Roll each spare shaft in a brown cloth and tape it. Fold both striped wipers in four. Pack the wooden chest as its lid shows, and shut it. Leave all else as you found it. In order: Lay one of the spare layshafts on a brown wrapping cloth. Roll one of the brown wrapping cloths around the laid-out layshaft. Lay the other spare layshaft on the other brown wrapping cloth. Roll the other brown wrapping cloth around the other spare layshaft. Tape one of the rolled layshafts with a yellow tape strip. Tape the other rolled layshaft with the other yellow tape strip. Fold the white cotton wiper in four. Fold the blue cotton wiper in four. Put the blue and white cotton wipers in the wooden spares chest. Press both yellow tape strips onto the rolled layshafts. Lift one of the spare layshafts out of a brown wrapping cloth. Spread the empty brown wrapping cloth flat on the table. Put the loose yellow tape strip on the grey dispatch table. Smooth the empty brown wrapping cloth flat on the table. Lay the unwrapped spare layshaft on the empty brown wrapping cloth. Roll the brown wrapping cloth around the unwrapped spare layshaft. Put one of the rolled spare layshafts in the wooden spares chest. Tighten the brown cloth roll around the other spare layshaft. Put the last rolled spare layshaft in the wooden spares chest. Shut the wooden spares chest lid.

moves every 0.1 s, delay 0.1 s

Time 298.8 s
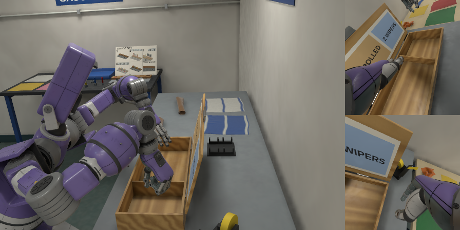C522 R476640448462591519581542460014t515526624i515567625m506543574r490540566e422610400 L464647552486598515432479571029t555396574i527357597m505347602r482355597e419616626

B508471500
B508473500
B508474500
B508476500
B507478500
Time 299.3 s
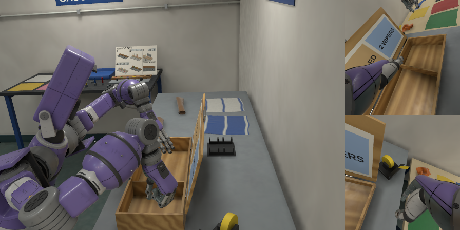C522 R479640432462591519581542460014t515526624i515567625m506543574r490540566e426610382 L467647536486598515432479571029t555396574i527357597m505347602r482355597e422616608

B506480500
B505481501
B505483500
B505485500
B504488500
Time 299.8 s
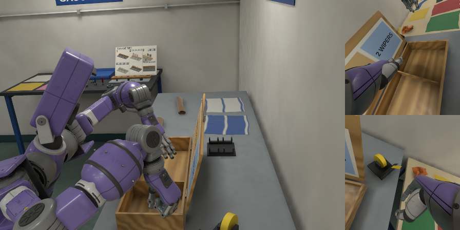C522 R481640422462591519581542460014t515526624i515567625m506543574r490540566e428610373 L469647526486598515432479571029t555396574i527357597m505347602r482355597e424616599

B503490500
B502491500
B502493500
B502495500
hold
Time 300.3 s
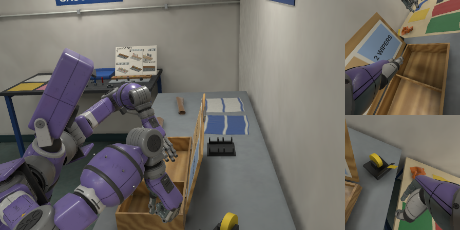C522 R481640418462591519581542460014t515526624i515567625m506543574r490540566e428610369 L470647522486598515432479571029t555396574i527357597m505347602r482355597e424616595

hold
hold
hold
hold
R502500498500503500500
R503500496501506501500e498495500
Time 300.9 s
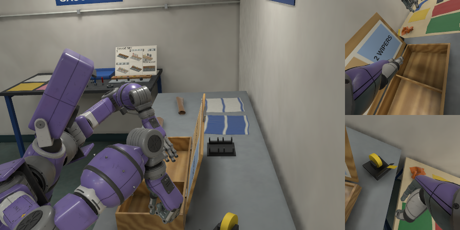C522 R482640418462591519581542460014t515526624i515567625m506543574r490540566e429610368 L470647522486598515432479571029t555396574i527357597m505347602r482355597e425616594

R505500494502509501500e497493500
R508500492502512501500e499494501
R510501491502515501500e502498502
R511502491502517502500e502499502
R511502491503518502500
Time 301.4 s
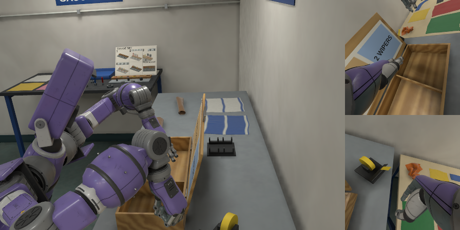C522 R486640415465589529570545445014t515526624i515567625m506543574r490540566e429608369 L470647522486598515432479571029t555396574i527357597m505347602r482355597e425616594

R511501491503518502500
R511502492503519502500
R512503493503518502500
R512503494502518502500
R511502495502518501500e504496504
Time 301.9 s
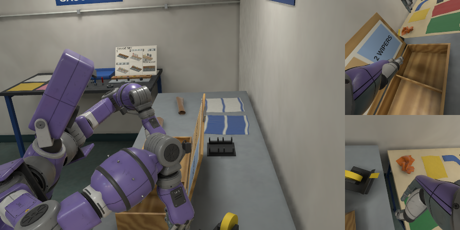C522 R492641411473586544547552429014t515526624i515567625m506543574r490540566e431608371 L470647522486598515432479571029t555396574i527357597m505347602r482355597e425616594

R511502495503518501500e502492504
R512502496503518501500e503493505
R512504496503519502500
R512503497502518502500
R512504497502518501500
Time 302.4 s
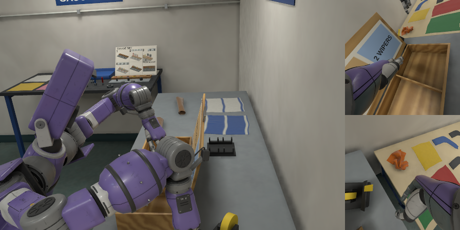C522 R498642410487583555520556420014t515526624i515567625m506543574r490540566e433606374 L470647522486598515432479571029t555396574i527357597m505347602r482355597e425616594

R512504498502518500500
R512506500502519499500
R512507501502519499500
R513509502502519499500
R513510503502518500500
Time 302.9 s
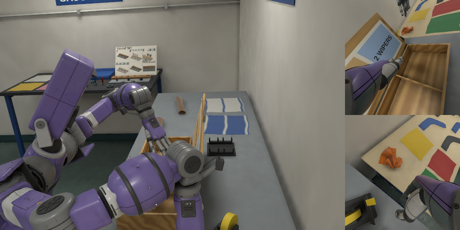C522 R506645410506580559493559420014t515526624i515567625m506543574r490540566e436608376 L470647522486598515432479571029t555396574i527357597m505347602r482355597e425616594

R513512505502518500500
R513513506502518499500
R513514507502519499500
R513513507502518499500
R512513507502516499500
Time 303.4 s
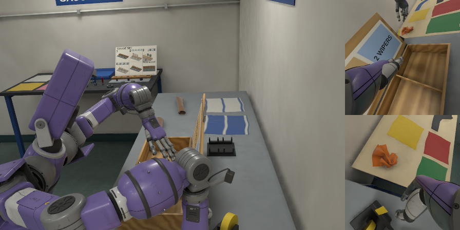C522 R513651413526578557468562429014t515526624i515567625m506543574r490540566e440611379 L470647522486598515432479571029t555396574i527357597m505347602r482355597e425616594

R510512506501514499500
R508509505501511500500
R506507504501508500500
hold
R501501501
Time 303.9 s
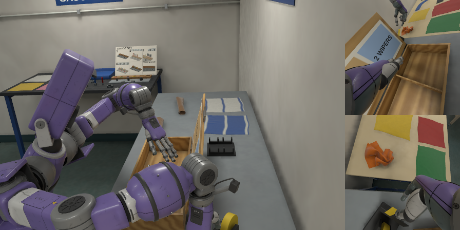C522 R518656416537577552455564438014t515526624i515567625m506543574r490540566e442613381 L470647522486598515432479571029t555396574i527357597m505347602r482355597e425616594

hold
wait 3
R500501501
R501503502
R502505505
R503507506
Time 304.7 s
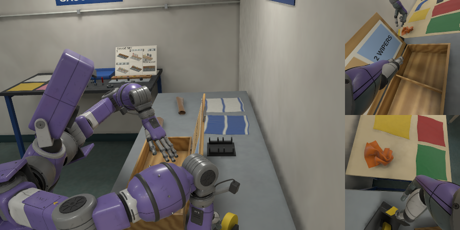C522 R518657416537577552455564438014t515526624i515567625m506543574r490540566e442613382 L470647522486598515432479571029t555396574i527357597m505347602r482355597e425616594

R504509507
R504510507
R504509507
R504508506e502499504
R504506504e503500504
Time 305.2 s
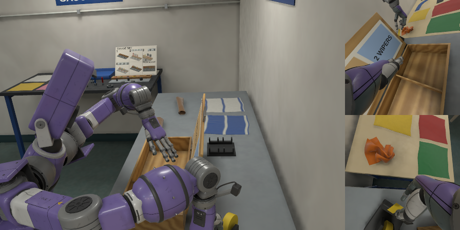C522 R520661420537577552455564438014t515526624i515567625m506543574r490540566e444615384 L470647522486598515432479571029t555396574i527357597m505347602r482355597e425616594

R503504502e501501502
R501503501
hold
hold
hold
hold
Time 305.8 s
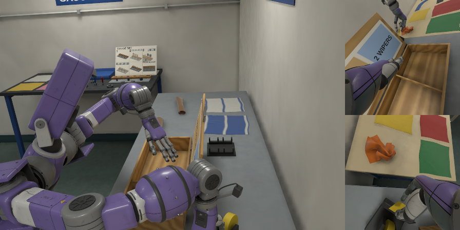C522 R521663421537577552455564438014t515527624i515567625m506543574r490540566e445615385 L470647522486598515432479571029t555396574i527357597m505347602r482355597e425616594

Rt500503500i500498500
Rt500505500i500496500
Rt500505500i500496500
Rt500504500i500496500
Rt500504500i500496500
Rt500504500i501495500
Rt500504500i501495500
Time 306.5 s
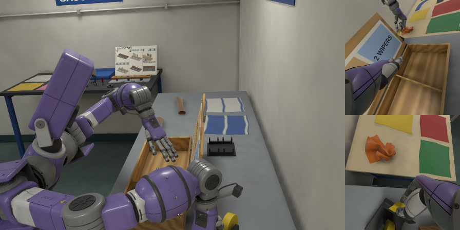C522 R521663421537577552455564438005t515533624i515562625m506543574r490540566e445615385 L470647522486598515432479571029t555396574i527357597m505347602r482355597e425616594

Rt500504500i501495500
Rt500504500i500495500
Rt500504500i500495500
Rt499504500i500495500
Rt500504500i501495500
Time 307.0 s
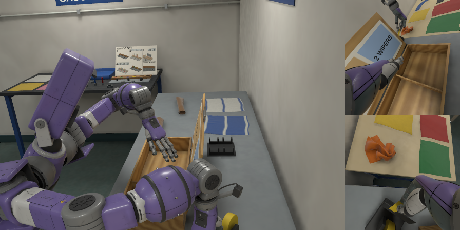C522 R521663421537577552455564438000t516539624i516554626m506543574r490540566e445615385 L470647522486598515432479571029t555396574i527357597m505347602r482355597e425616594

Rt500505500i501495499
Rt500506500i501493498
Ri500497499
Rt501514495i502486495m500500499r500500499
Rt503525488i505475488m500500497r500500497
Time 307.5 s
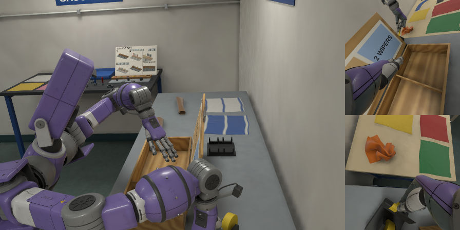C522 R521663421537577552455564438000t515540626i516553626m506543574r490540566e445615385 L470647522486598515432479571029t555396574i527357597m505347602r482355597e425616594

Rt504534482i507466482
Rm500500497r500500497
Rm500500497r500500497
Rm500500497r500500497
Rt506535483i507469482m500500497r500500497
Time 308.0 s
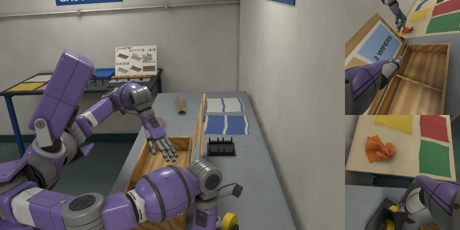C522 R521663421537577552455564438000t513540625i517550625m506543569r490540562e445615385 L470647522486598515432479571029t555396574i527357597m505347602r482355597e425616594

Rm500500497r500500497
Rm500500497
Rm500500497r500501497
hold
R501499501m500501498
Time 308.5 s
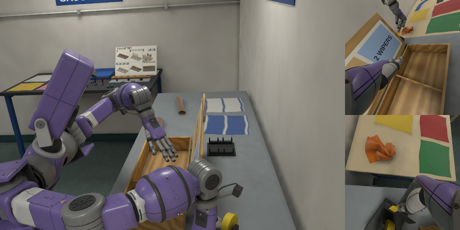C522 R521663421537577552455564438000t513540625i517550625m506543565r490541557e445615385 L470647522486598515432479571029t555396574i527357597m505347602r482355597e425616594

R502498503r499501499
R504497505m500501499
R504496505r500502499
R505495506
R505494506
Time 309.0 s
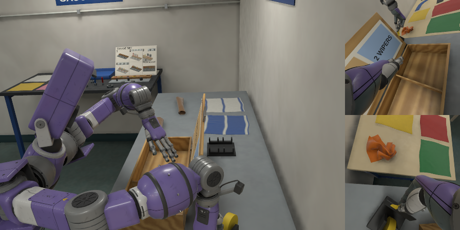C522 R522662423537577552455564438000t512540625i517550625m506545563r490543556e447614388 L470647522486598515432479571029t555396574i527357597m505347602r482355597e425616594

R505493506
R504492505
R504491505
R503491504
R502491503
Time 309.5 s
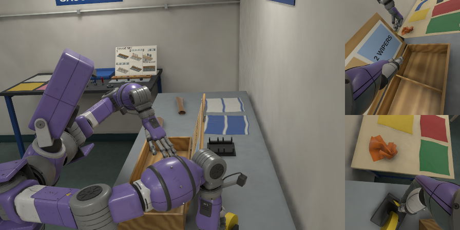C522 R524658426537577552455564438000t512540625i517550625m506545563r490543555e448613391 L470647522486598515432479571029t555396574i527357597m505347602r482355597e425616594

R500491501
R499491500
R498491498
R497491496
R497492495
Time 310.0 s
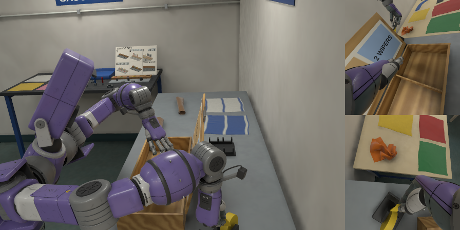C522 R524653426537577552455564438000t512540625i517550625m506545563r490543555e448610392 L470647522486598515432479571029t555396574i527357597m505347602r482355597e425616594

R497494495
R497496496
R498497497
R498498498
hold
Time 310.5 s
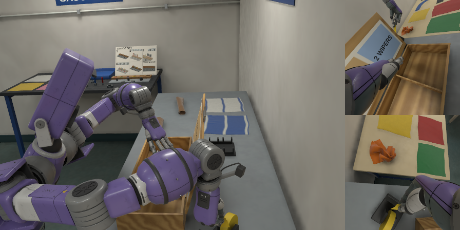C522 R523651424537577552455564438000t512540625i517550625m506545563r490543555e447609390 L470647522486598515432479571029t555396574i527357597m505347602r482355597e425616594

R500500500
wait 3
R497498499500498500500
R494496497499495500500
R490493494499491500500
R487492493498488501500
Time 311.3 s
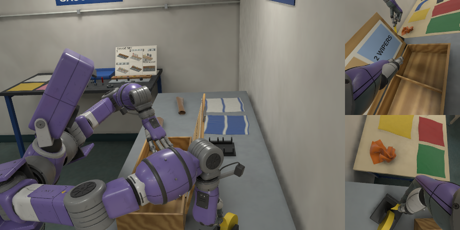C522 R522650423536577553457564436000t512540625i517550625m506545563r490543555e446609389 L470647522486598515432479571029t555396574i527357597m505347602r482355597e425616594

R484490493498485501500
R482489493497483501500
R481488494497482501500
R482489495498482501500
R482491497498482501500
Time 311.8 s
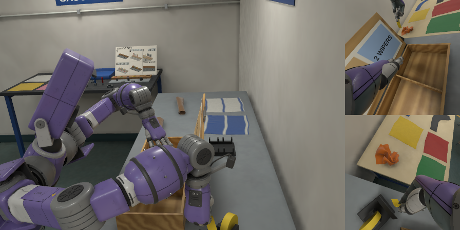C522 R513645419520580557475560424000t512540625i517550625m506545563r490543555e442607383 L470647522486598515432479571029t555396574i527357597m505347602r482355597e425616594

R482491498498482501500
R483492500497482501500
R484493501497482501500
R484495502497481501500e493494495
R485496503498482501500t509534484
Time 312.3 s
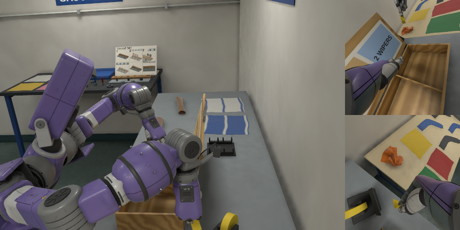C522 R502640418499583556503556417000t509541624i517549625m506545563r490543555e437604378 L470647522486598515432479571029t555396574i527357597m505347602r482355597e425616594

R485497505498482500500
R485498507498482499500
R485497509498482499500
R485497510498482499500i506471483
R485497512498482499500
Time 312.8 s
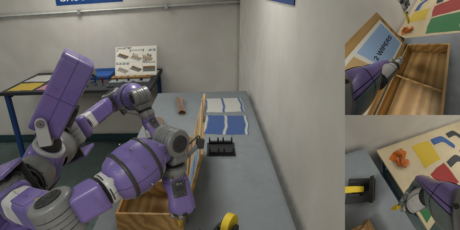C522 R495639421484585550527553420000t508543624i517548625m506545563r490543555e435604376 L470648522486598515432479571029t555396574i527357597m505347602r482355597e425616594

R486498513498482499500
R487498514498482499500
R487498515498482499500t512526488
R488498515498482499500t510520491i503487491
R488498515498482499500
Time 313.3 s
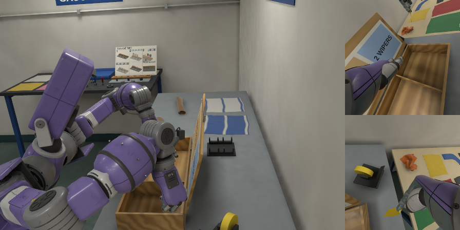C522 R487638427472587540553549431000t508555619i520533618m506546563r490543555e433603375 L470647522486598515432479571029t555396574i527357597m505347602r482355597e425616594

R489499516498482499500e501496503
R489499516498483499500e501496503
R490500516499482500500e502498503
R490501516499482500500t511521490
R491502518499482499500
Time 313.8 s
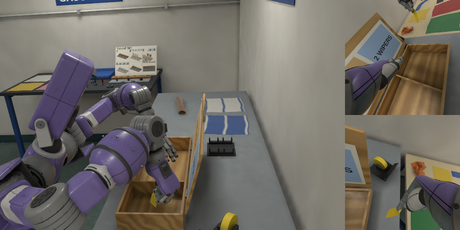C522 R480638434463589526573545449000t507554620i520534618m506546563r490543555e434602376 L470647522486598515432479571029t555396574i527357597m505347602r482355597e425616594

R492502519500482499500
R493503521500482499500
R493503522500482499500
R494503521500484499500
R495503517500486499500
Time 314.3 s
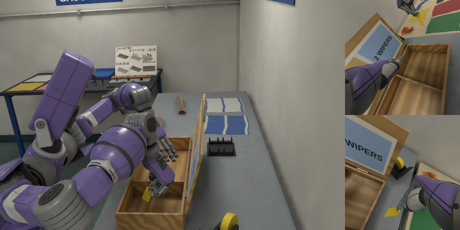C522 R475639443458590512587543475000t507554620i520534618m506547563r490543555e437602380 L470647522486598515432479571029t555396574i527357597m505347602r482355597e425616594

R496503514500489499500
R498502509500493500500
R499501505500496500500
hold
hold
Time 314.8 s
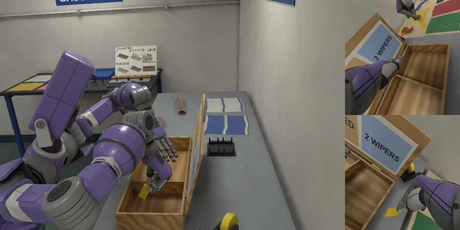C522 R473640449458591504590543490000t507554620i520534618m506547563r490543555e440603383 L470647522486598515432479571029t555396574i527357597m505347602r482355597e425616594

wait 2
B500501500
B500503500
B500504500
B499505500
B499506500
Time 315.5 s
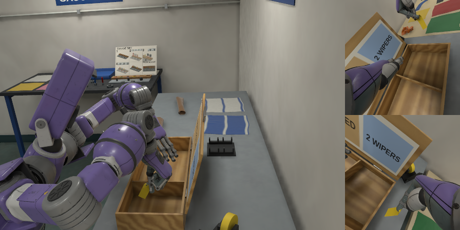C522 R473640450458591504590542491000t507554620i520534618m506547563r490543555e440603384 L470647523486598515432479571029t555396574i527357597m505347602r482355597e425616596

B499508501
B499509501
B499510501
B499511500
B499512500
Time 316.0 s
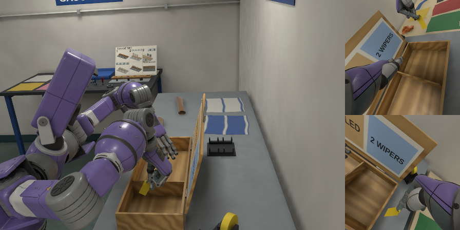C522 R473640454458591504590542491000t507554620i520534618m506547563r490543555e440603388 L470648527486598515432479570029t555396574i527357597m505347602r482355597e424616599

B499514500
B498515501
B498516501
B498517501
B498519501
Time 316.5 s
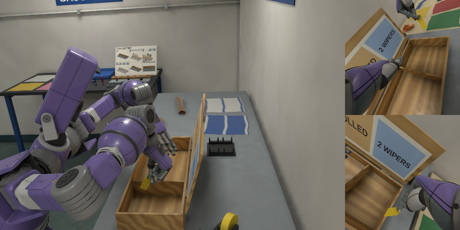C522 R473640462458591504590542491000t507554620i520534618m506547563r490543555e440603395 L470647535486598515432479570029t555396574i527357597m505347602r482355597e424616607

B498520501
B498521501
B498522501
B498523501
B497524501
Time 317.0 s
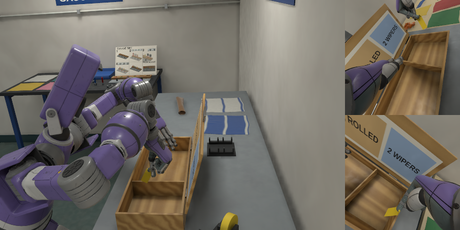C522 R473640474458591504590542491000t507554620i520534618m506547563r490543555e441603408 L470647547486598515432479570029t555396574i527357597m505347602r482355597e424616620

B497526501
B497526501
B497527501
B497529501
B497530501
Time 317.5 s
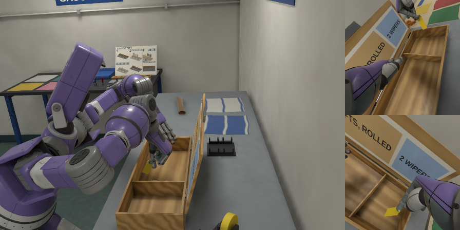C522 R473640486458591504590542492000t507554620i520534618m506547563r490543555e441603419 L469647559486598515431479570029t555396574i527357597m505347602r482355597e423616631

B497530502
B497531502
B497532502
B497533501
B496534501
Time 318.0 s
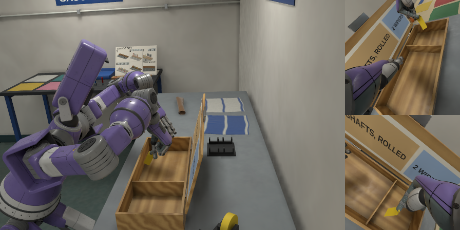C522 R473640503458591504590542492000t507554620i520534618m506547563r490543555e441603436 L469647576485598515431479569029t555396574i527357597m505347602r482355597e423616647

B496535501
B496536502
B496537502
B496537502
B497537502
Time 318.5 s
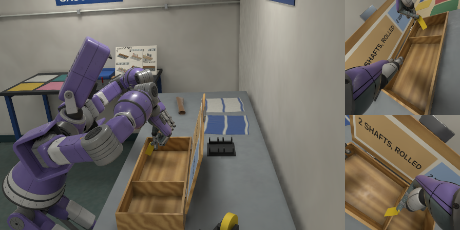C522 R473640524458591503590542493000t507554620i520534618m506547563r490543555e441603458 L468647597485598515431479569029t555396574i527357597m505347602r482355597e421616669

B496538502
B496539501
B496539501
B496540502
B496541502
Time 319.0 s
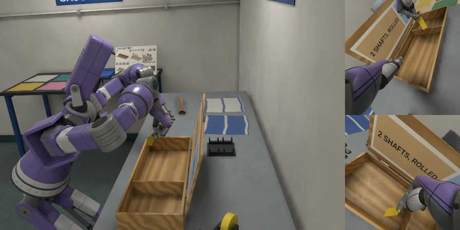C522 R473640542458591503590542493000t507554620i520534618m506547563r490543555e441603475 L468647615485598514430479569029t555396574i527357597m505347602r482355597e421616686

B496541502
B496541502
B495542502
B495542502
B495542502
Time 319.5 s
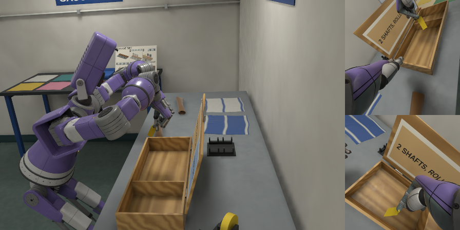C522 R473640564458591503590542494000t507554620i520534618m506547563r490543555e441603497 L467647637485598514430479568029t555396574i527357597m505347602r482355597e419616707

B496543502
B496543502
B496544502
B495543502
B495543502
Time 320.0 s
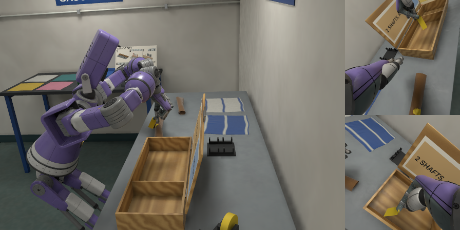C522 R472640588458591502590542494000t507554620i520533618m506547563r490543555e441603519 L466648660485598514429479568029t555396574i527357597m505347602r482355597e417616730

B495543502
B496544502
B496544502
B495544502
B495545502
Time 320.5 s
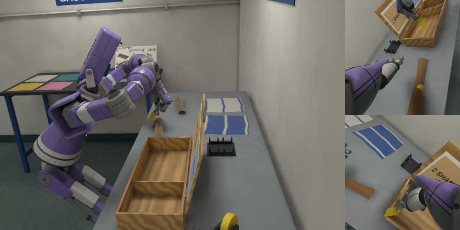C522 R471640611458591502590542495000t507554620i520533618m506547563r490543555e441603542 L464647684485598514429479567029t555396574i527357597m505347602r482355597e416616753

B495545502
B496544502
B496543502
B496543502
B495543502
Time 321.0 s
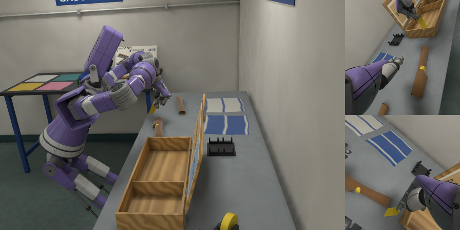C522 R470640637458591502590542496000t507554620i520533618m506547563r490543555e440603571 L463647709485598514428479567029t555396574i527357597m505347602r482355597e413616781

B495543502
B495543502
B496542501
B496541501
B496542502
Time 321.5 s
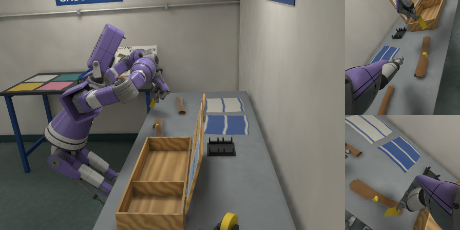C522 R469640660458591501591542496000t507554620i520533618m506547563r490543555e440603593 L461648732485598514428480566029t555396574i527357597m505347602r482355597e411616803

B496542502
B496540502
B495540502
B495539502
B496538502
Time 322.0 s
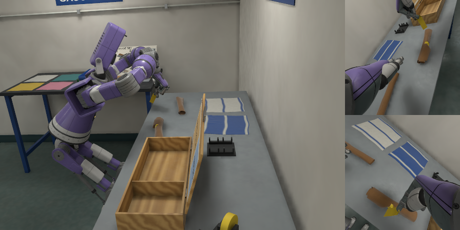C522 R468640679458591501591542497000t507554620i520533618m506547563r490543555e439603610 L460647752485598514427479566029t555396574i527357597m505347602r482355597e409616821

B496539502
B496538502
B496537501
B497536501
B497535501
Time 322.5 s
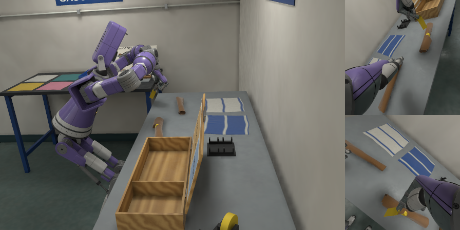C522 R466640702458591501591542497000t507554620i520533618m506547563r490543555e438603634 L457647774485598514427479565029t555396574i527357597m505347602r482355597e407616844

B497534502
B496534502
B496533502
B496533501
B497532501
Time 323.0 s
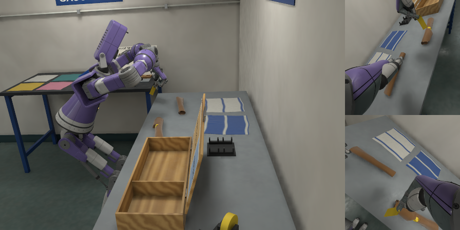C522 R465640718458591501591542498000t507554620i520533618m506547563r490543555e437603649 L456647790485598514427479565029t555396574i527357597m505347602r482355597e405616858

B497530501
B497529502
B497528502
B497527501
B497526501
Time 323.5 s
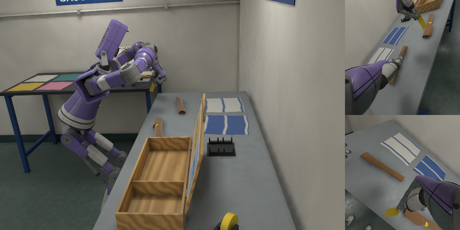C522 R464640734458591501591542498000t507554620i520533618m506547563r490543555e437603665 L454647806485598514426479564029t555396574i527357597m505347602r482355597e403616874

B498525501
B498525501
B498523501
B497522501
B498520501
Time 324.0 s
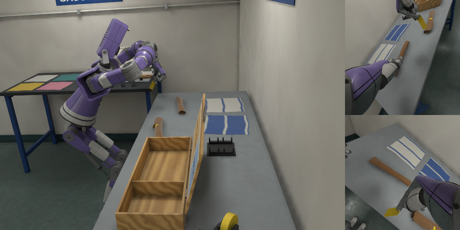C522 R463640749458591500591542499000t507554620i520533618m506547563r490543555e436603680 L453648821484598513426479564029t555396574i527357597m505347602r482355597e401616889

B498520501
B498519501
B498518501
B498516501
B498515500
